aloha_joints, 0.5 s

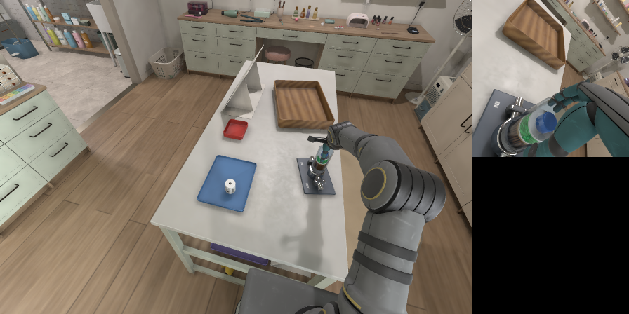R joints 9 45 15 76 -36 29 37, 654 -4 951, -3 1 -100, 98 -22 -3, 66, tips 13 0 104, 18 79 105, 3 78 105. Torso joints 584. Base. Head 16 48. Camera 16 181 1555, 64 18 -74, 27 -96 0
[0.164, 0.792, 0.262, 1.319, -0.622, 0.505, 0.651, 0.82, 0.013, 0.000, 0.104, 0.018, 0.079, 0.105, 0.003, 0.078, 0.105, 0.584, 0.000, 0.000, 0.000, 0.278, 0.837]

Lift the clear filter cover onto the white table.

[-0.191, 1.087, -0.078, 0.765, -0.603, 1.212, 1.559, 0.71, 0.013, 0.003, 0.104, 0.018, 0.077, 0.105, 0.003, 0.077, 0.105, 0.584, 0.000, 0.000, 0.000, 0.278, 0.837]
